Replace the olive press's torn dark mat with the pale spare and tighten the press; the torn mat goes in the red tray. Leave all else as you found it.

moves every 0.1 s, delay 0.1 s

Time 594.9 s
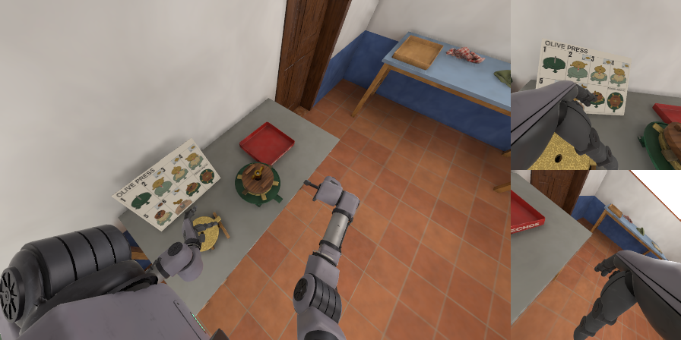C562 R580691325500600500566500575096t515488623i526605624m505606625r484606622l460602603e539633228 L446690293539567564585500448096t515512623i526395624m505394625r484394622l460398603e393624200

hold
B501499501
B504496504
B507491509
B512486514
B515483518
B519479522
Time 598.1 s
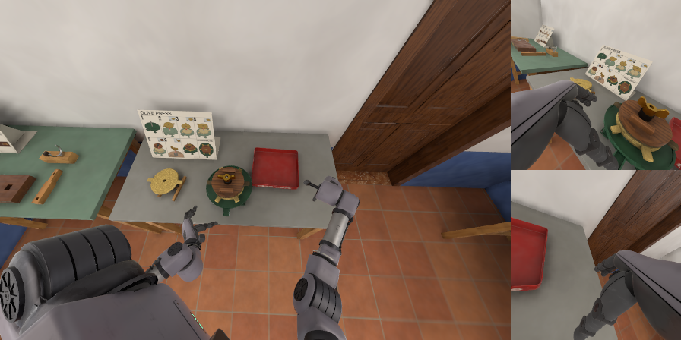C562 R580687330500600500564500577096t515488623i526605624m505606625r484606622l460602603e545629233 L447686294537567565587500450096t515512623i526395624m505394625r484394622l460398603e400620198

B535462539
B531466535
B527470531
B524474528
B521477524
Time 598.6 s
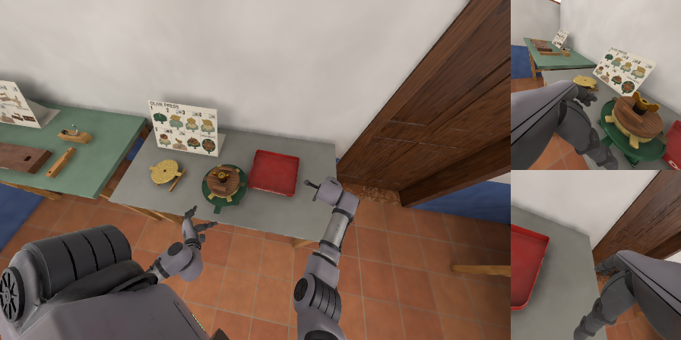C562 R582688332500600500565500576096t515488623i526605624m505606625r484606622l460602603e542630234 L448687298538567564586500449096t515512623i526395624m505394625r484394622l460398603e396622204

B517481520
B513485515
B509489511
B505494506
hold
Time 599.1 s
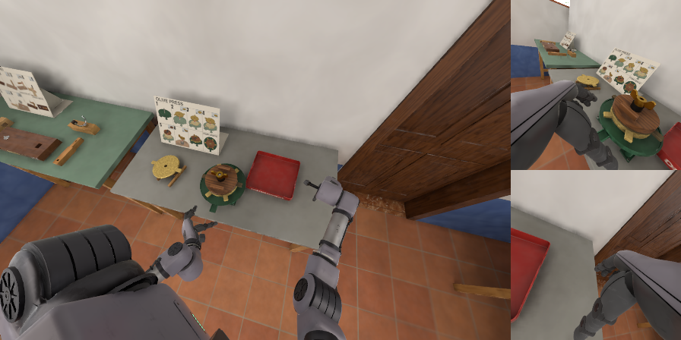C561 R580691327500600500566500575096t515488623i526605624m505606625r484606622l460602603e539633230 L446690295539567564585500448096t515512623i526395624m505394625r484394622l460398603e393624202

hold
hold
hold
hold
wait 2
Lr501516501l501505502
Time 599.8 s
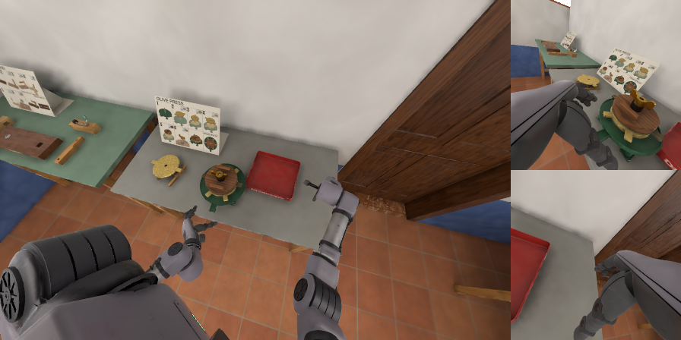C561 R580691326500600500567500575096t515488623i526605624m505606625r484606622l460602603e538633230 L445690295539567564585500447096t515512623i526395624m505394625r484394622l460398603e392624202

Lr504544492l506528506
Lr505561465l512556490
Lr503546448l511556461
Ll506530454
Lr500503481l501506471
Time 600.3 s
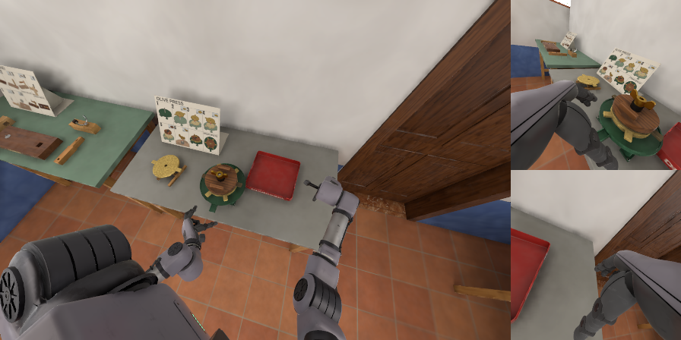C561 R580691326500600500567500575096t515488623i526605624m505606625r484606622l460602603e538633230 L445690295539567564585500447096t515512623i526395624m505394625r489460579l473462580e392624202

Lr500499492l500499489
Lt500499500i500501500m500501500r500499496l500500496
L501502502500502500500t500496501i500504501m500504500
L503505504500505501500t500493501i499507501m500508500
L507508508501510501500t500492501i499507501m500510500
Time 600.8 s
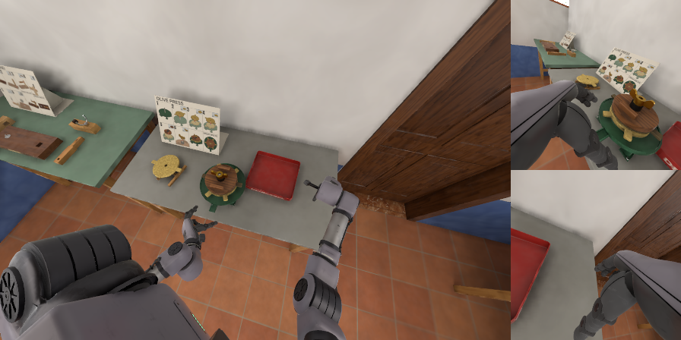C561 R580691326500600500567500575096t515488623i526605624m505606625r484606622l460602603e538633230 L445690296540567563584500446096t515510624i526398625m505397625r489460566l473462560e391624203

L510511511502514502500t500493500i500505500m500505500
L512512515503517502500i500504500m500504500
L512511517503519502500t500491501i500504500m500504500r500500499l500500499
L514508519504520502500t500499500i500501500m500502500
L514505520505519501500
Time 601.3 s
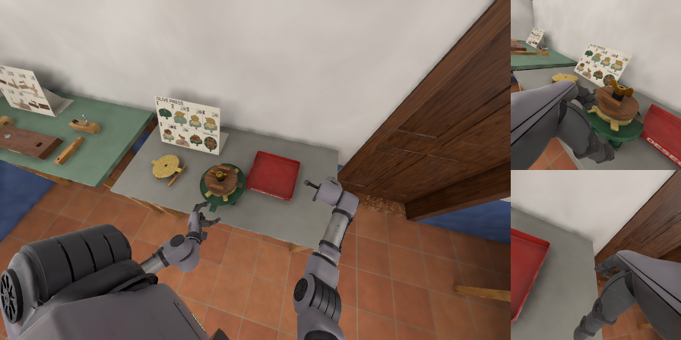C561 R580691326500600500567500575096t515488623i526605624m505606625r484606622l460602603e538633230 L452696303555566552565506424076t515498625i525407626m505406625r489460566l473462559e385627214

L516503519506519500500m500499500
L516501519507519500500r500500501
L517498518507519501500l500500501
L517496517507518500500
L518494516507518500500
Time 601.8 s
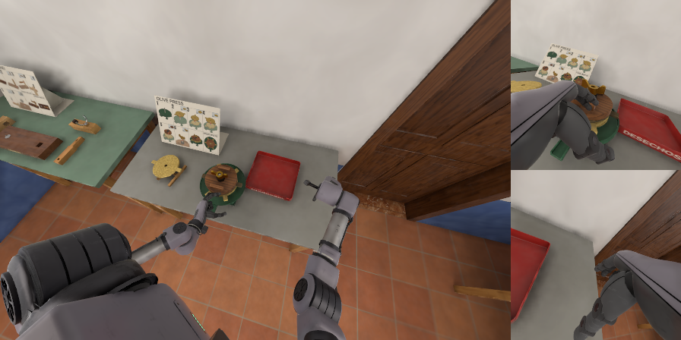C561 R579691326500600500567500575096t515488623i526605624m505606625r484606622l460602603e538633230 L461696312570561538536517408079t515500624i525406626m505406625r489460566l473462560e380629229

L518494514507519500500
L519493513507519500500
L518493512506519501500
L518492510506518502500
L517492509506519502500
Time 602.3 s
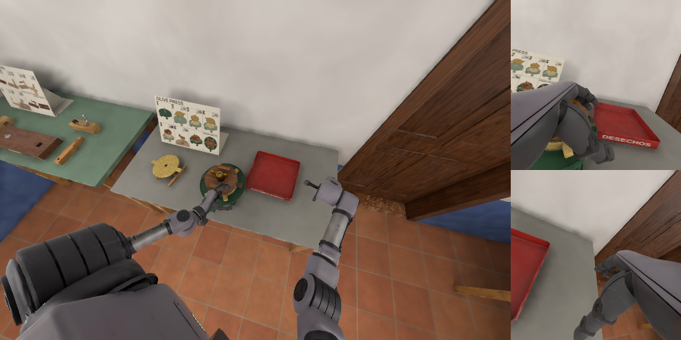C561 R580691326500600500567500575096t515488623i526605624m505606625r484606622l460602603e538633230 L471693318579558519503528404079t515500624i525406626m505406625r489460566l473462560e379630242

L517492507506519502500
L516493506505519503500
L514494505505518505500
L513494506505518506500
L511496506504518508500
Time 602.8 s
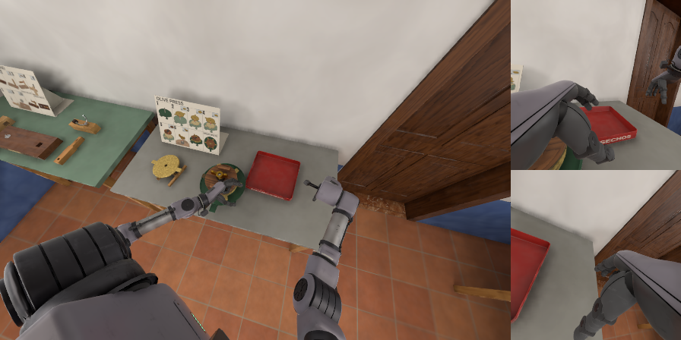C561 R579691326500600500567500575096t515488623i526605624m505606625r484606622l460602603e538633230 L480689321579562498469537412079t515500624i525406626m505406625r489460566l473462560e379631253

L509497506504517509500
L506498506504515510500
L504498509504515512500
L501499511504513514500
L499499513504511516500
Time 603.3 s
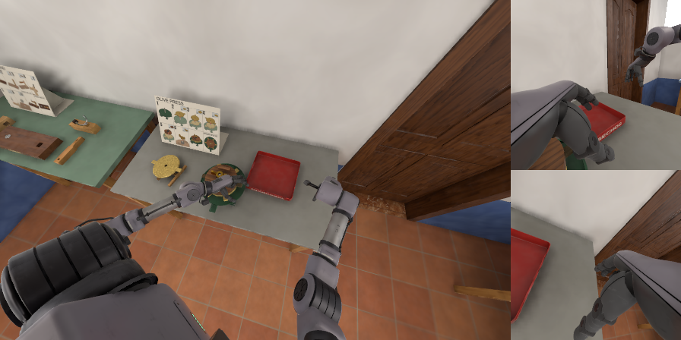C561 R579691326500600500567500575096t515488623i526605624m505606625r484606622l460602603e538633230 L483689324563576481438534429079t515500624i525406626m505406625r489460566l473462560e382632263

L495498516504509518500
L493497520505506519500
L491495523506503519500
L489494524506501518500
L487490527506498518500
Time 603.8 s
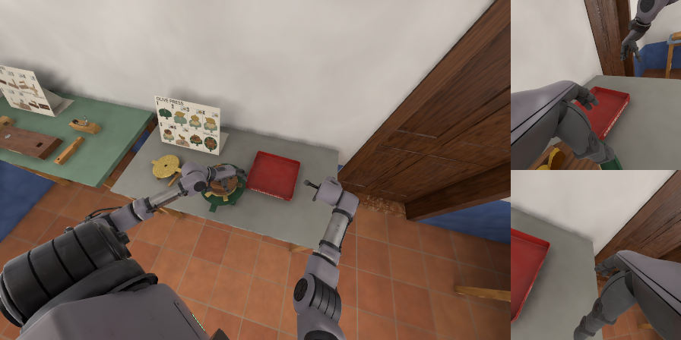C561 R580691326500600500567500575096t515488623i526605624m505606625r484606622l460602603e538633230 L478688334532593483422516439079t515500624i525406626m505406625r489460566l473462560e386633271

L485488529507495518500
L485486528508492517500
L485488527508491515500
L488504522507493512500
L493525513505495507500
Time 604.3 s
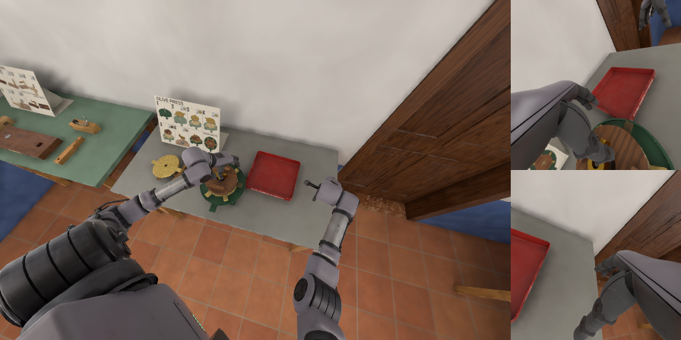C561 R579691326500600500567500575096t515488623i526605624m505606625r484606622l460602603e538633230 L469682349505600497427501432079t515500624i525406626m505406625r489460566l473462560e390634277

L498532504
L500524500
L500514500
L500507499
L500503499
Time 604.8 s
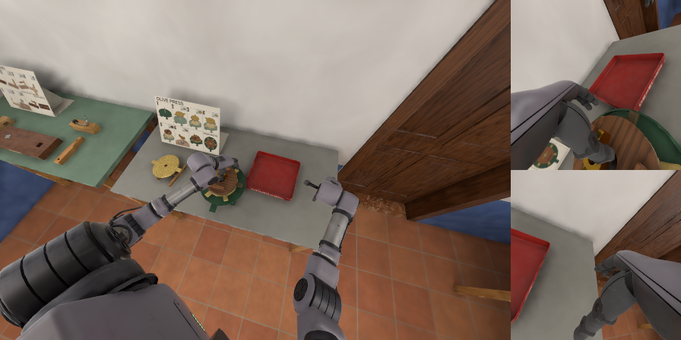C561 R580691326500600500567500575096t515488623i526605624m505606625r484606622l460602603e538633230 L468693352501600500429500430079t515500624i525406626m505406625r489460566l473462560e399641272

hold
L500501500
hold
L501500501
L507501513500500501500
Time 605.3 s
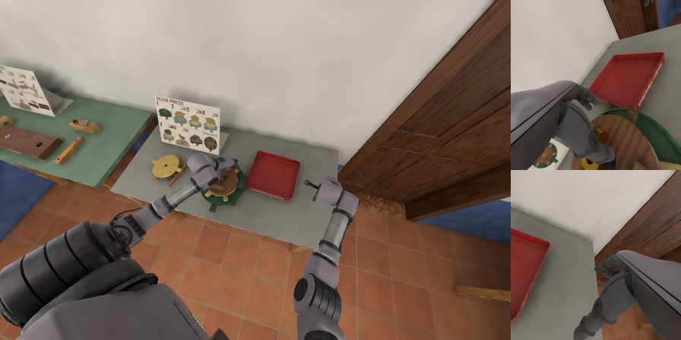C561 R579691326500600500567500575096t515488623i526605624m505606625r484606622l460602603e538633230 L468694351501600500429501430079t515500624i525406626m505406625r489460566l473462560e399642272

L515502527
L507501536
L488500536
L468499523
L459499504t497497501
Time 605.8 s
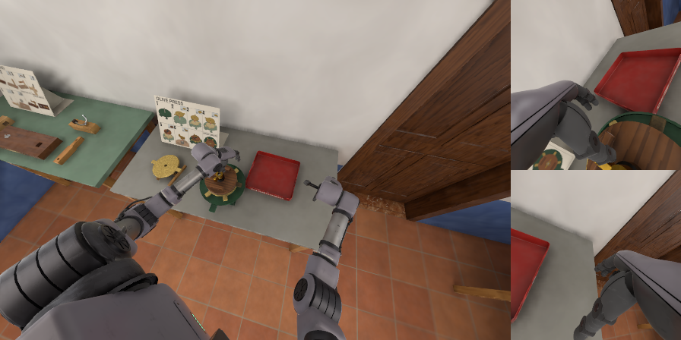C561 R580691326500600500567500575096t515488623i526605624m505606625r484606622l460602603e538633230 L467695366500600500429500429080t517501624i525406626m505406625r489460566l473462560e406642280

L465500482
L477500465t497501500
L501501460t498502500
L521501465t499504499
L536500483t501504499
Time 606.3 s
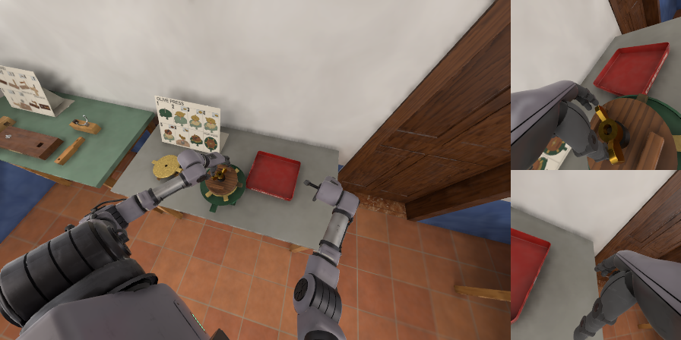C561 R579691326500600500567500575096t515488623i526605624m505606625r484606622l460602603e539633230 L458694354499600501429500430078t512498625i525406626m505406625r489460566l473462560e388633277

L541500504
L531499525t503501500
L514498538t503498501
L490498538t502496501
L472498529
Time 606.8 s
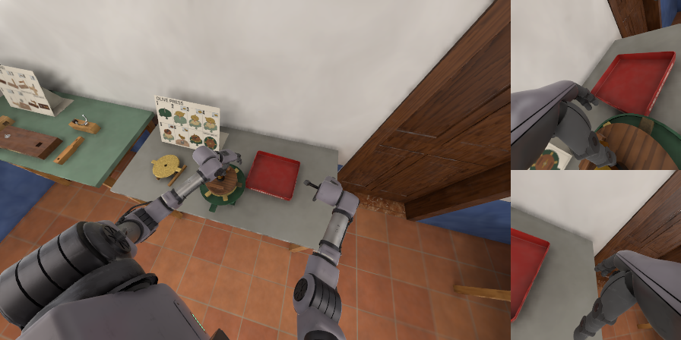C561 R580691326500600500567500575096t515488623i526605624m505606625r484606622l460602603e538633230 L471694362500600500429500430084t516505624i525406626m505406625r489460566l473462560e406643277

L462500507t499495501
L460500487t498498500
L476500468
L495501459t498502499
L518501463t499504499
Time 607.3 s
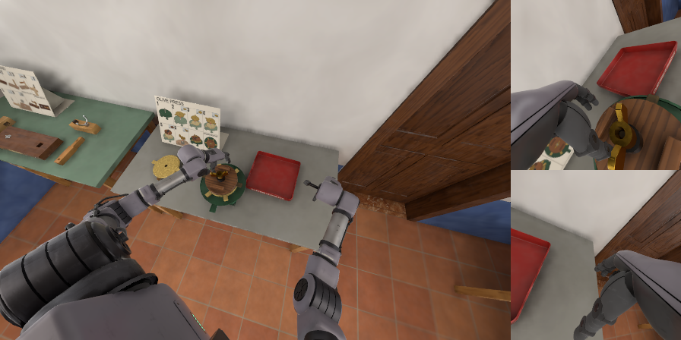C561 R579691326500600500567500575096t515488623i526605624m505606625r484606622l460602603e539633230 L456693359499600500429500429076t515496625i525406626m505406625r489460566l473462560e390632280

L534501478
L540499500t501503500
L536499520t502501500
L516499535
L497498540
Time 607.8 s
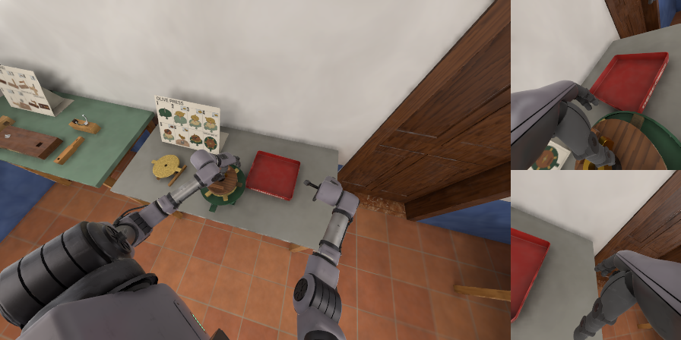C561 R579691326500600500567500575096t515488623i526605624m505606625r484606622l460602603e538633230 L471693356500600500429500430084t515504624i525406626m505406625r489460566l473462560e403643274

L475498530t500496501
L462498514t499496501
L461500490t498498500
L471500471
L492501461t498502500
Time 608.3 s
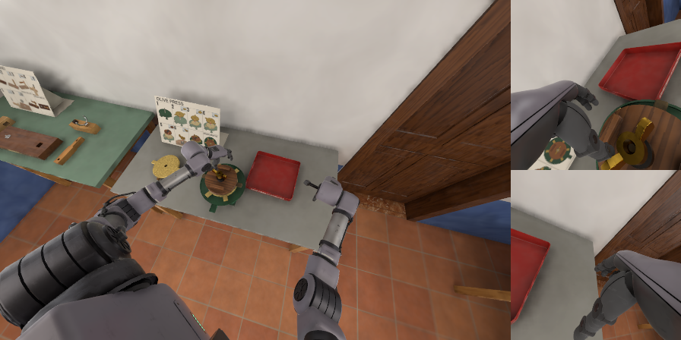C561 R579691326500600500567500575096t515488623i526605624m505606625r484606622l460602603e538633230 L458693363500600500429500429077t516497625i525406626m505406625r489460566l473462560e395635282

L512501461t498504500
L531501475
L540500494t501503499
L535499517
L523499534t503499500
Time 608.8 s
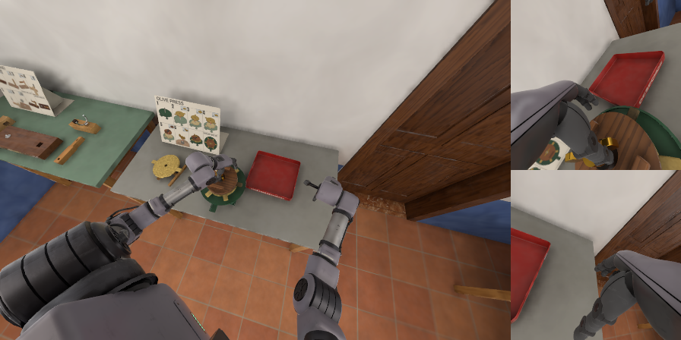C561 R580691326500600500567500575096t515488623i526605624m505606625r484606622l460602603e538633230 L468693352500600500429500430083t513503624i525406626m505406625r489460566l473462560e397640272

L500499540
L479498534t501496501
L464499515t500496501
L459499496t498497500
L469500475
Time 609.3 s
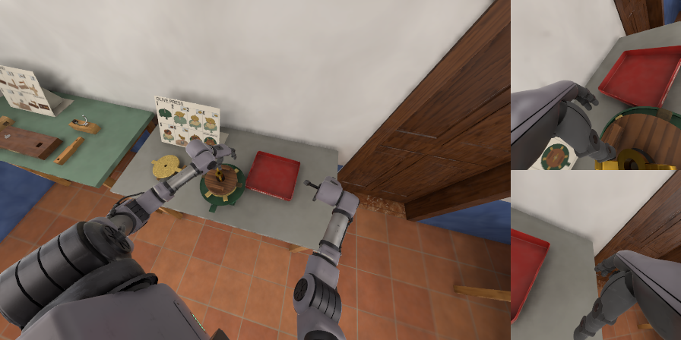C561 R580691326500600500567500575096t515488623i526605624m505606625r484606622l460602603e538633230 L462692366500600500429500429078t517499625i525406626m505406625r489460566l473462560e400638283

L485500461t497501500
L509501461t498503500
L527501470t499504500
L533500485t500504499
L528500498t502502499
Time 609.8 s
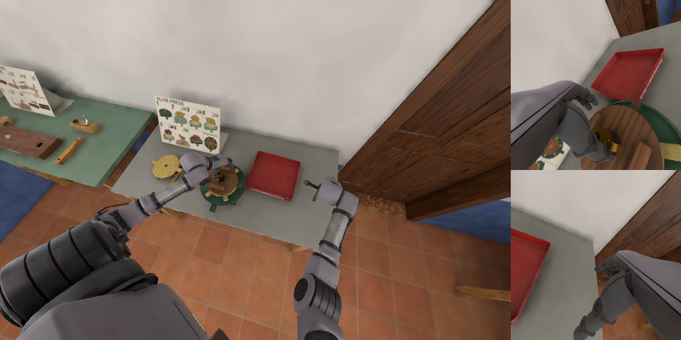C561 R579691326500600500567500575096t515488623i526605624m505606625r484606622l460602603e539633230 L463692351500600500429500430080t513501625i525406626m505406625r489460566l473462560e390635274

L509500502
L490499497
L485500495
L492500498t501499501
hold
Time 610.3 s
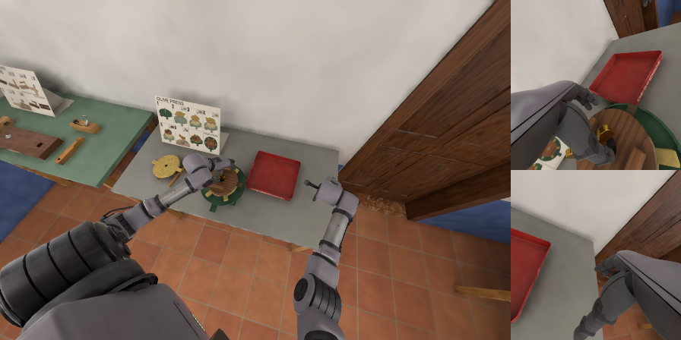C561 R579691326500600500567500575096t515488623i526605624m505606625r484606622l460602603e539633230 L463692350500600500429500430081t515502624i525406626m505406625r489460566l473462560e393638272

hold
L496501497t500498500m500501500
L492502495t500496500i500503500m500505500
L489502496t500496500i500504500
L488502499t500496500i500504500m500505500
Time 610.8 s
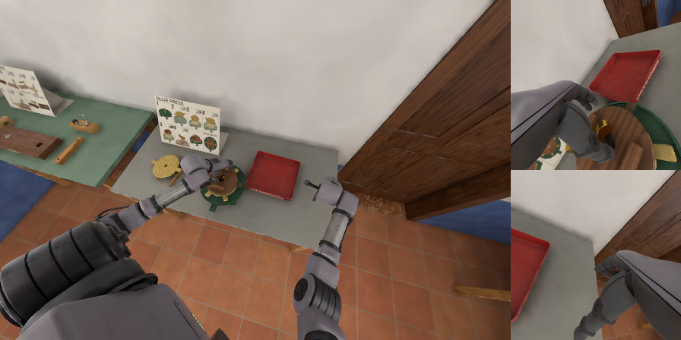C561 R579691326500600500567500575096t515488623i526605624m505606625r484606622l460602603e538633230 L461692348500600500429500430074t515498625i525408626m505410625r489460566l473462560e389635272

L489502501t500496500i500504500m500505500
L489503502t500496500i500504500m500505500
L491503504t500496500i500504500m500505500
L493502505t499496500i500504500m500505500
L496501503t499496500i500504500m500505500
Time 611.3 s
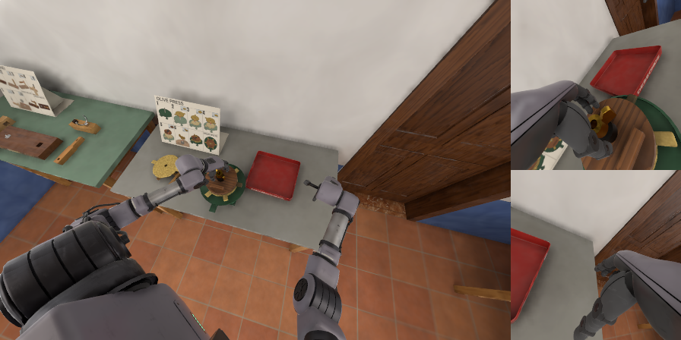C561 R579691326500600500567500575096t515488623i526605624m505606625r484606622l460602603e538633230 L456694350500600500429500430063t516493625i524414626m505416625r489460566l473462560e385631273

Lt500496500i500504500m500505500
Lt500496500i500504500m500505500
Lt500496500i500505500m500505500
Lt500496500i500505500m500505500
Lt500496500i500505500m500505500
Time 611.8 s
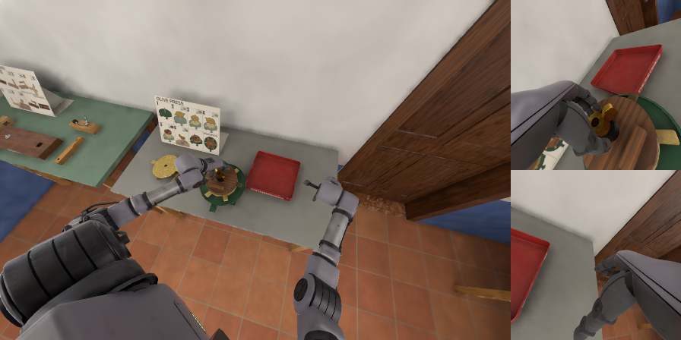C561 R580691326500600500567500575096t515488623i526605624m505606625r484606622l460602603e538633230 L455694350500600500429500430049t515487625i523421626m505424625r489460566l473462560e384630274

Lt500496500i499505500m500505500
Lt500496500i499506500m500505500
Lt500495500i499506500m500505500
Lt500495500i499506500m500505500
Lt500495500i499506500m500501500
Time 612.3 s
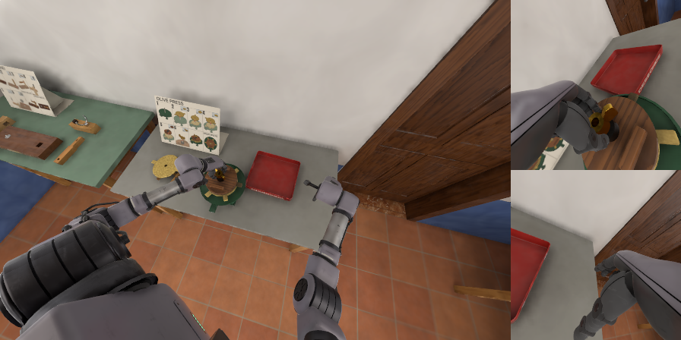C561 R580691326500600500567500575096t515488623i526605624m505606625r484606622l460602603e538633230 L455694350500600500429500430035t515480625i523430626m505432626r489460566l473462560e384630274

Lt500495500i499506500m500499500
Lt500499500i500502500m500502500
Lt501485496i499508497m500510496r500500498l500500498
L499501500t502473491i499515495m500515494r500500497
L499501500500496500500t503469489i499517494m500516493r500500497l500500497
L499500500500477500500m500515494r500500497
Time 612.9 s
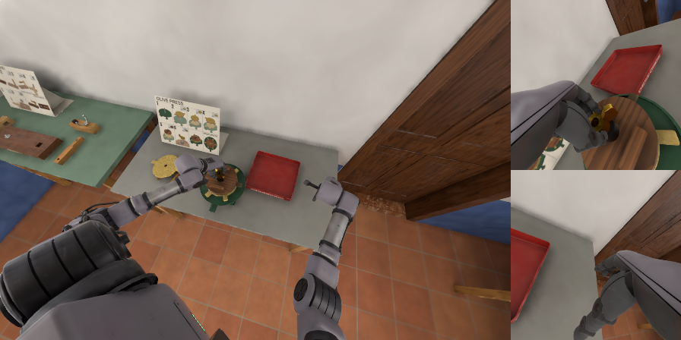C561 R580691326500600500567500575096t515488623i526605624m505606625r484606622l460602603e538633230 L455694350500600500429500429027t515475624i522434625m505433625r489460564l473462558e384630274

L499500500500457500500t503466487i498520494m500518493r500500497l500500498
L499500500500445500500t504462484i498522492m500520491r500500497l500500498
L499500500500443500500t505459481i498524491m500522490r500500497l500500498
L499500500500443501500r500499497l500500498
L499498499500447501500r500499497l500499498
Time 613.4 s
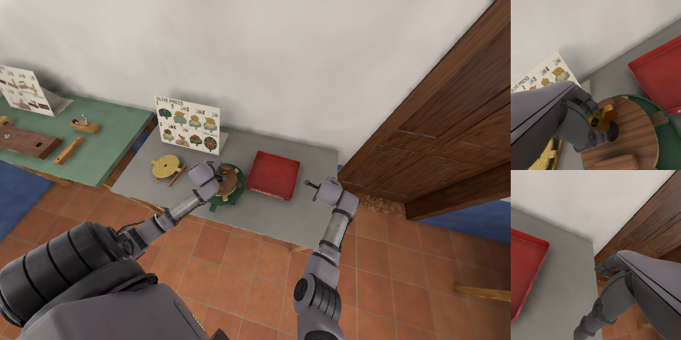C561 R580691326500600500567500575096t515488623i526605624m505606625r484606622l460602603e538633230 L455694350501600500505500400026t515474624i522434625m505433625r489460559l473462555e402646262

L499493499500466501500l500499498
L499487499
L499482500500498501500m500523489r500499499l500499498
L500481501
L501486501
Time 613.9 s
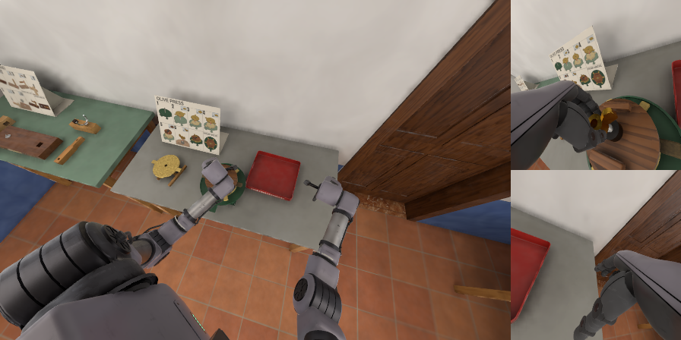C561 R580691326500600500567500575096t515488623i526605624m505606625r484606622l460602603e538633230 L455688350500600500544500410024t514474624i522436625m505433625r488458557l472461552e418652261

hold
hold
hold
L496497504500502500500
L490495510500505500500
L481499518501509500500
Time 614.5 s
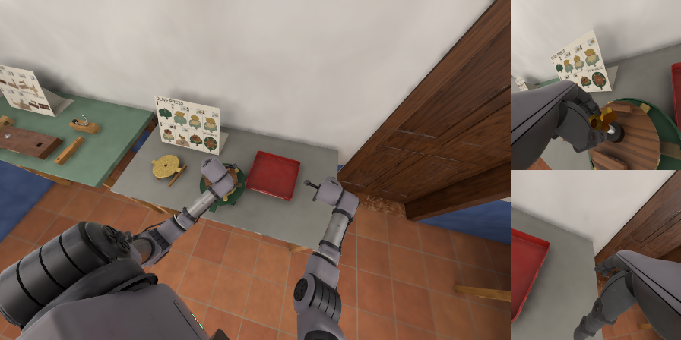C561 R580691326500600500567500575096t515488623i526605624m505606625r484606622l460602603e538633230 L455686350500600500543500410024t514474624i522436625m505433625r488458556l472461551e417651263

L474505525501512500500
L468512530501514500500
L466517533501515500500
L466522532501516500500
L467525530502516500500
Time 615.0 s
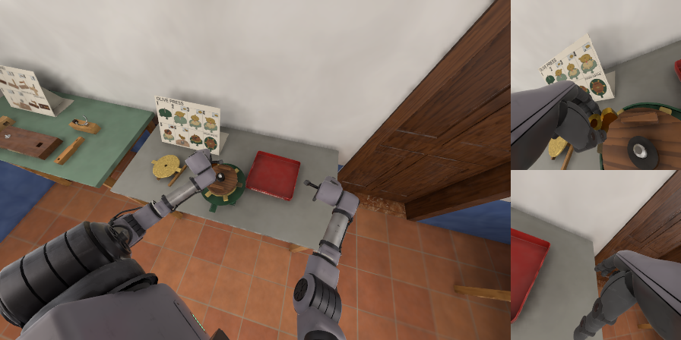C561 R579691326500600500567500575096t515488623i526605624m505606625r484606622l460602603e538633230 L441690363500600501523501403024t514474624i522436625m505433625r488458556l472461551e397640273

L468528529502516500500
L469531528502516500500
L472533527502516500500
L475535524502515500500
L479537520502514500500
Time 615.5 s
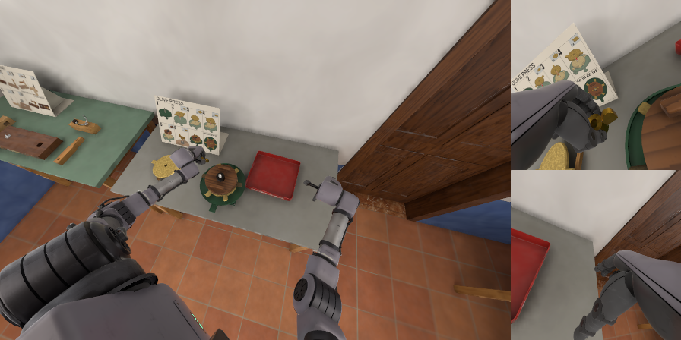C561 R579691326500600500567500575096t515488623i526605624m505606625r484606622l460602603e538633230 L425706379500600503493503400024t514474624i522436625m505433625r488458556l472461551e393634281

L482539517501514500500
L488538511501512500500
L493535507502510500500
L496531503501508500500
L499521502t507460481i498520492r500499499l500499500
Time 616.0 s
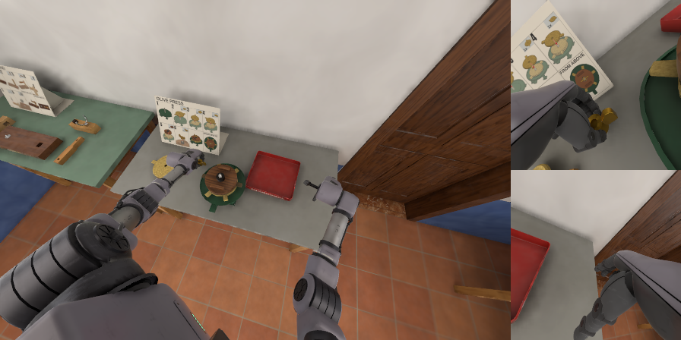C561 R580691326500600500567500575096t515488623i526605624m505606625r484606622l460602603e538633230 L417726386502600505470505405024t514474624i522436625m505433625r488458556l472461551e408637292

L500511502
L500506500500500501500
hold
hold
hold
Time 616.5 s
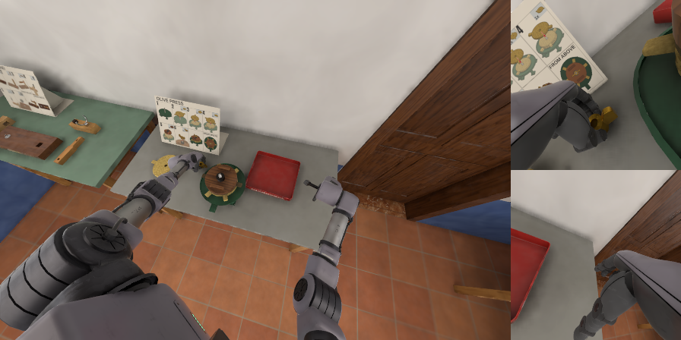C561 R579691326500600500567500575096t515488623i526605624m505606625r484606622l460602603e538633230 L417732386502600505467505406024t515474624i522436625m505433625r488457555l472460551e416635299

Lt503476492i499512496m500514495
L500500500t500498500i500501500m500501500
Lt500501500i500499500m500499500
hold
L500499500t500500499
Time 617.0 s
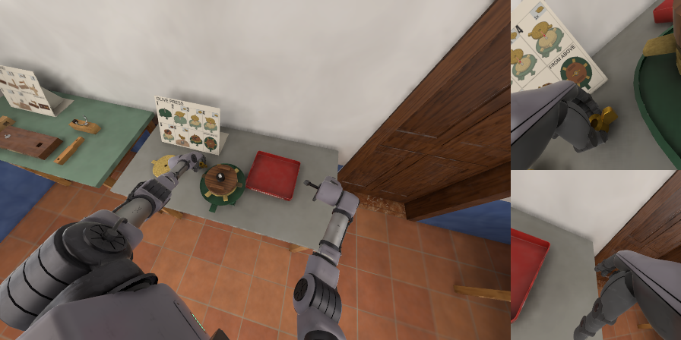C561 R580691326500600500567500575096t515488623i526605624m505606625r484606622l460602603e538633230 L417732387502600505467505406028t515476624i522434625m505432626r488457555l472460551e416635299

L500497500i500499500m500499500
L499491500t500503500i500496500m500496500
L499483500501501500500t500507500i501491500m500492499r500502504l500502504
L501469499502504502500t500510501i501490500m500491500r500503506l500501504
L504457496502507504500t500509501i501489500m500490500r500502508l500501505
